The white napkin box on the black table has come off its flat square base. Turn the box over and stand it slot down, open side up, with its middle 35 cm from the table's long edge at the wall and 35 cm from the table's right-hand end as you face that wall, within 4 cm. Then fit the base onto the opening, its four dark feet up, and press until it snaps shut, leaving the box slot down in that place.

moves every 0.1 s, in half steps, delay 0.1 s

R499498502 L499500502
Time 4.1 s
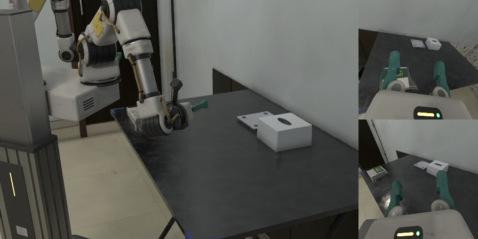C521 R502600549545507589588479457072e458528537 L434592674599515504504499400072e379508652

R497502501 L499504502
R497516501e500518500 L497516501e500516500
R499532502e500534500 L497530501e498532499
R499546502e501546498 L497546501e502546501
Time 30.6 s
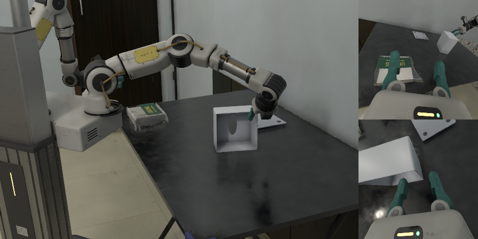C521 R559631599493573568599500510044e495570596 L435617674599515504504499400072e379533653

R494534537
R493538539
R493536535
R494530529
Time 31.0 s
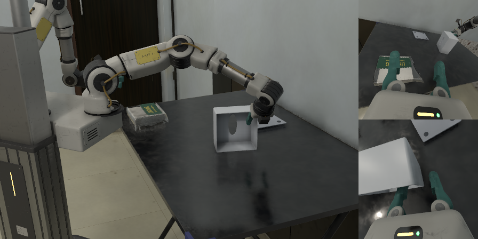C521 R559638606492573568599501510044e494572600 L435617674599515504504499400072e379533653

R496514516
R497502505
hold
R496496498501498498460
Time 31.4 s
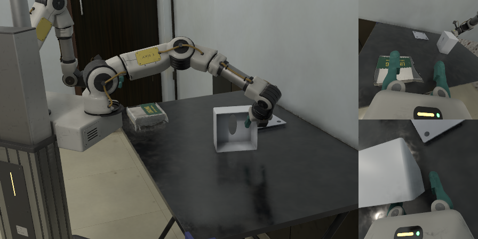C521 R558642610492573568599501510044e494573602 L435617674599515504504499400072e379533652

R498496499500498500460
R498498499500500500460
hold
hold
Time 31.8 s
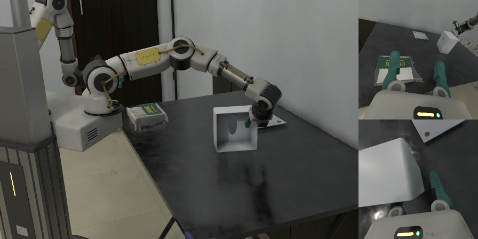C521 R558642610492573568599500511039e494574602 L435617674599515504504499400072e379533652

R498496499500500500470
hold
hold
R496492500
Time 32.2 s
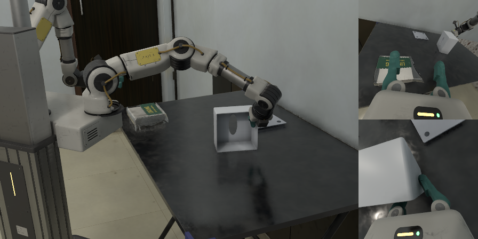C521 R559642610492573568599500511002e494574602 L435617674599515504504499400072e379533652

R496472498499498497500
R498452499496496495500
R499448497487490491500
R499454497479484484500
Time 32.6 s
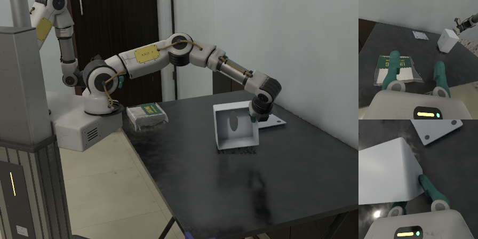C521 R559636610493575566599498513002e493570603 L435617674599515504504499400072e379533652

R500462496474482480500
R499466497474482480500
R497470496474480480500
R496472498473480479500
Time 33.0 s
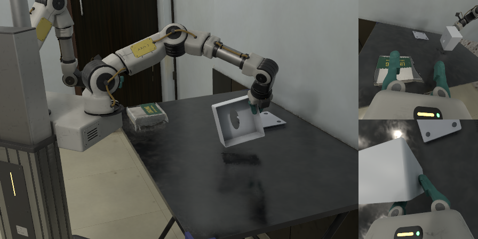C521 R559629609497586551596488527002e489564609 L435617674599515504504499400072e379533653

R495478497473480479500
R495480497472482481500
R495486497472482481500
R494490499473480479500
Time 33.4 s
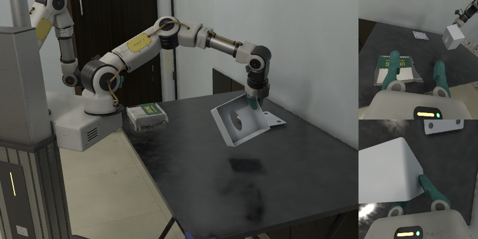C521 R559625609504594535589481541002e484559616 L435617674599515504504499400072e379533652

R492494498473480479500
R490496497474482480500
R491502495474482480500e468500540
R491506495473480479500
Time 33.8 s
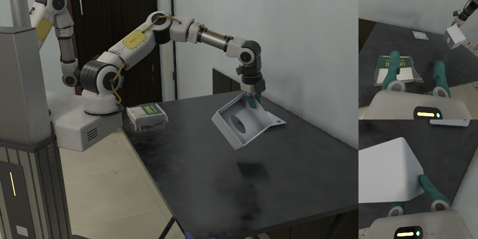C521 R558624608514597518579478557002e477556624 L435617674599515504504499400072e379533652

R491508495472480481500
R489510494472482481500
R488516493473482479500
R489520492473482479500
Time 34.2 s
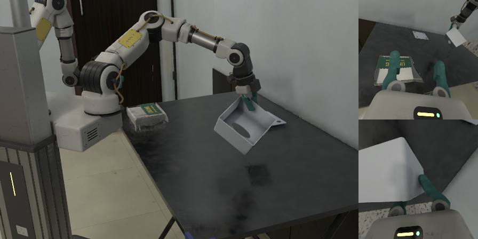C521 R556627608527596501567480572002e470556632 L435617674599515504504499400072e379533652

R489524490473482479500e475480505
R489528490473482479500e484454478
R489530492473480479500e493450467
R487532491474480480500e500466470
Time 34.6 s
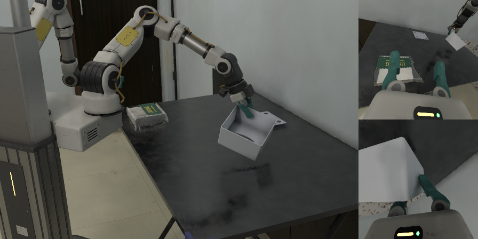C521 R554633605545588486552487585002e465552633 L435617674599515504504499400072e379533652

R489536490474480480500e505482478
R490540488474480480500
R490544488474482480500
R490546488478484482500
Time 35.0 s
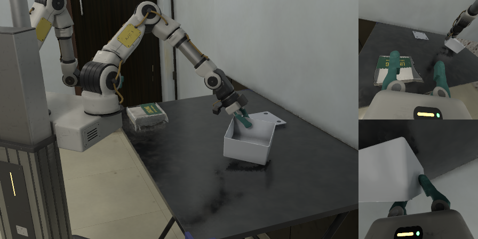C521 R553640604558579479539496592002e466547628 L435617674599515504504499400072e379533652

R490546493486490488500e520530508
R495542497e519532512
R496526498e511522510
hold
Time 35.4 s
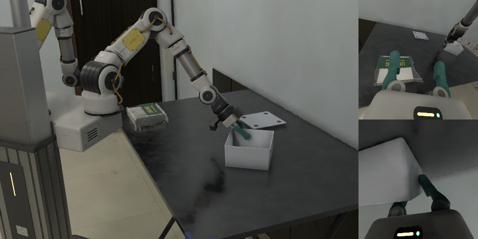C521 R552651602566571475532504595002e470552629 L435617674599515504504499400072e379533652

hold
hold
R496502498500500500528
hold
hold
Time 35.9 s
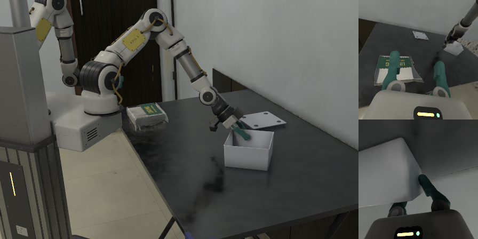C521 R552651602567570475531503595002e471553629 L434617674599515504504499400072e379533652

hold
R498496499
hold
R496492500
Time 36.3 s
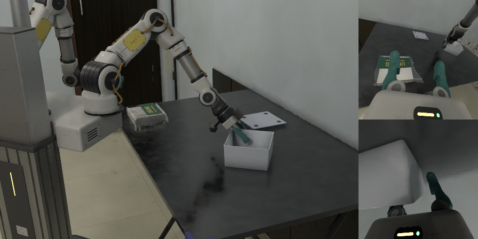C521 R552652602566571475531503595034e471553629 L435617674599515504504499400072e379533652

R486478504
R475458509502502501538
R467434519508506502500
R473420526513510505500
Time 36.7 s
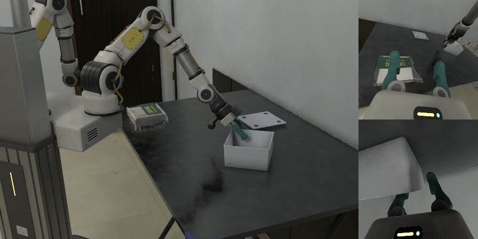C521 R549648603566571475532503595034e467550630 L435617674599516504504499400072e379533652

R489424530519518508500
R505434534525522509500
R513442536528524510500
R514442534528524510500e486496504
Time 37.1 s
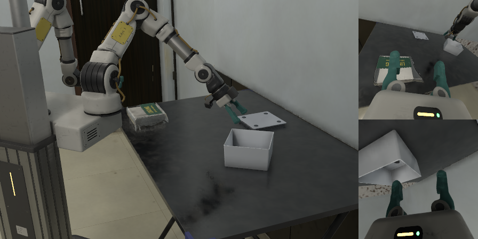C521 R546634608561576477540494591072e455544633 L434617674599515504504499400072e379533652

R515440533528524510500
R515440533529524509500
R514442534529524509500
R514442534528524510500
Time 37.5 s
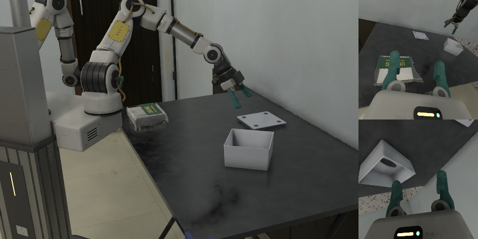C521 R550621616551585486558478578072e453543633 L435617674599515504504499400072e379533652

R514442534528524510500
R514446534528524510500
R514454534529524509500
R515460535529524509500
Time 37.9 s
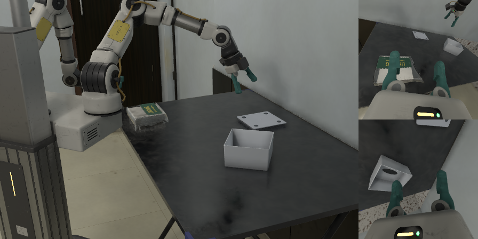C521 R553610624543590495573469561072e455543631 L435617674599515504504499400072e379533652

R515470535528524510500
R514478534528524510500
R514488534529524509500
R514494534529524509500
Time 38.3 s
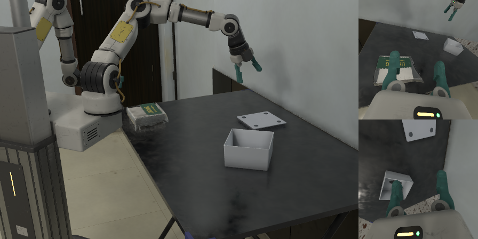C521 R556604630537593505583465543072e460544630 L435617674599515504504499400072e379533652

R514502534529522509500
R514512534529522509500
R514522534529524509500
R514528534529524509500
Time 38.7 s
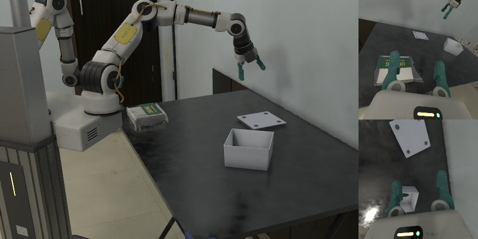C521 R560604639532592520592464518072e465547628 L435617674599515504504499400072e379533652

R513538536529524509500
R514546537531524510500
R515550535531524510500
R515552533529524509500
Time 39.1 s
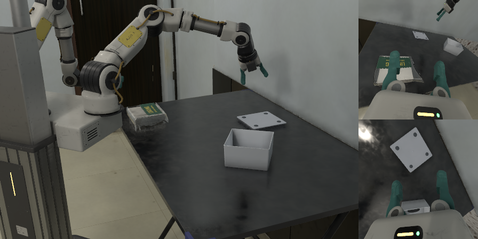C521 R563611646531590532595469497072e470551628 L435617674599515504504499400072e379533652

R514554534529524509500
R515554535529524509500
R515552535529524509500
R515552533528524508500
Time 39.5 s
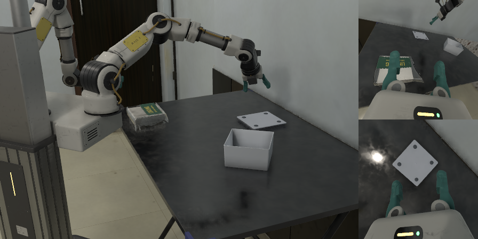C521 R567624654531583547594481472072e476558627 L435617674599515504504499400072e379533652

R515550533528524508500
R515548533528524508500
R511542526523520508500
R506532519518514505500
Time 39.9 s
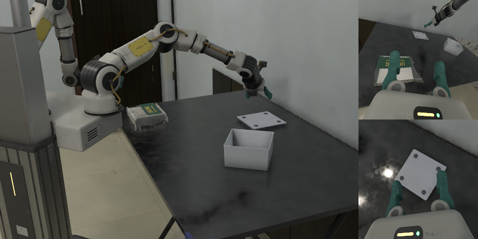C521 R571634661534575557589494454072e481565626 L435617674599515504504499400072e379533652

R503516508511508501500
R499504502
hold
hold
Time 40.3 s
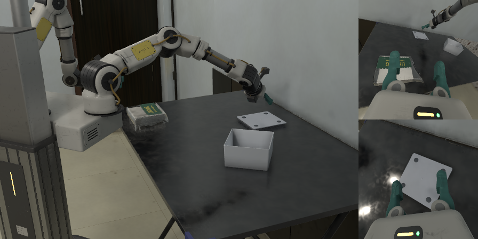C521 R572639664537570561585501448072e482568626 L435617674599515504504499400072e379533652

R498502499 L498504499
R498516499e500520500 L498516499e500518500
R498532499e500536500 L498532499e498536499
R496544498e500548500 L498544499e500546500
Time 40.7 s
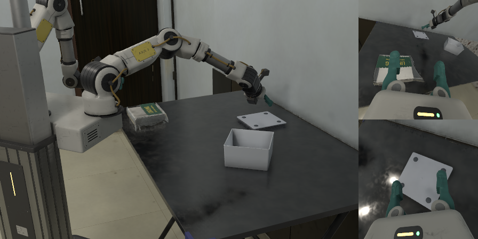C521 R572642664537571561585500448072e483570626 L435620674599515504504499400072e380534653

R498544499e500548500 L496546498e504548502
R498540499e500544500 L496542498e500544500
R498526499e497534501 L498528499e496532495
Re497516501
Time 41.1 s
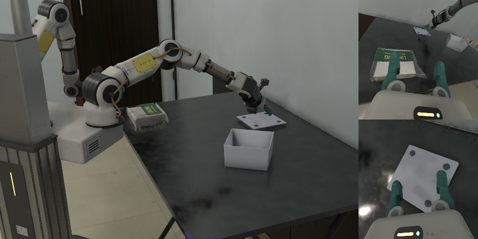C521 R573650664537571561585500448072e483579626 L435628674599515504504499400072e380544653

hold
L496498500
hold
hold
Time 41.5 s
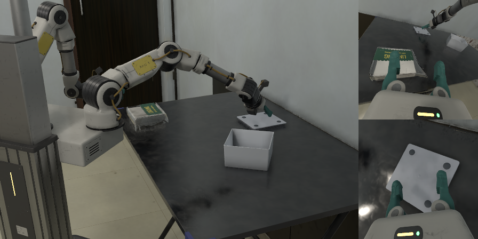C521 R572652664537570561585500448072e482581626 L434630674599515504504499400072e379545652

R501514507
R504530514498500499500
R504536514
R501532507
